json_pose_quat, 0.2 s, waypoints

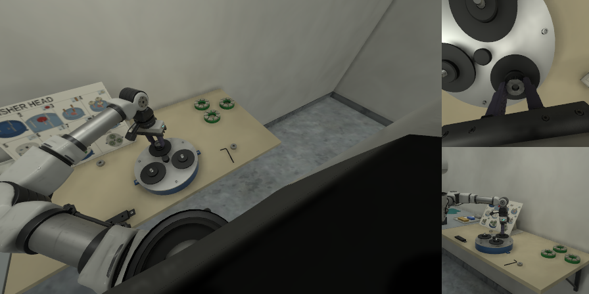R 733 17 97, 0 0 -100, 56 83 0, 30. Base. Camera 236 -35 602, 54 -29 -79, -47 -88 0
{"arm": {"position": [0.733, 0.017, 0.097], "rotation": [0.002, 0.290, 0.957, 0.000], "gripper": 0.030}, "base": [0.000, 0.000, 0.000]}

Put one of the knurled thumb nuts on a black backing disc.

{"arm": {"position": [0.733, 0.017, 0.096], "rotation": [0.002, 0.289, 0.957, 0.000], "gripper": 0.040}}
